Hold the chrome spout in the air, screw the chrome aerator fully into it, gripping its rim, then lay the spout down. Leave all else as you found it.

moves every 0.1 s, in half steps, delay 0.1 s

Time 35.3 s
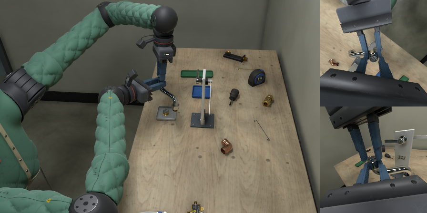C539 R493678510579513560561498421026e453657351 L491673509490599490466506594031e429653614

L497496497512388511500
L496496499512386511500
L497496500512386511500
L499496499512386511500e504502498
L497496497512388511500
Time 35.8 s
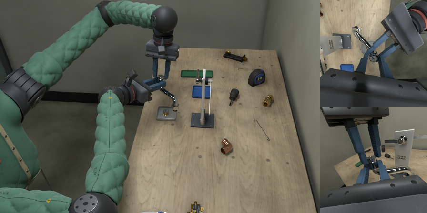C539 R493678510579513560561498421026e453657351 L491673509490599490402492519031e428652614

L497498497512388511500
L497496500512388511500
L497494500512388511500
L497496497512388511500e504500498
L497496497512386511500
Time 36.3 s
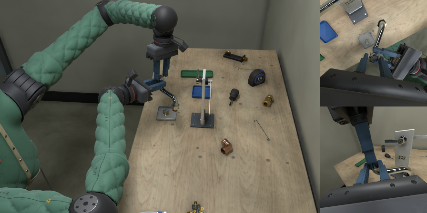C539 R493678510579513560561498421026e453657351 L491672509490599490433486427031e428651614

L497498497512386511500
L497496500512388511500
L496496499512386511500e503498497
L496494499512386511500
L497496497512388511500
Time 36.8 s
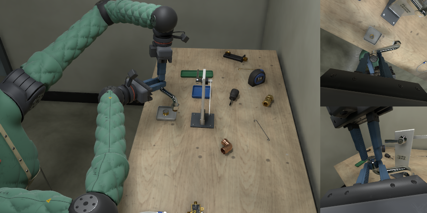C539 R493678510579513560561498421026e453657351 L491673509490599491529494405031e428650614

L499496499512388511500
L499496499512386511500e503500500
L497496500512386511500
L496496499512386511500
L496496499510394509500
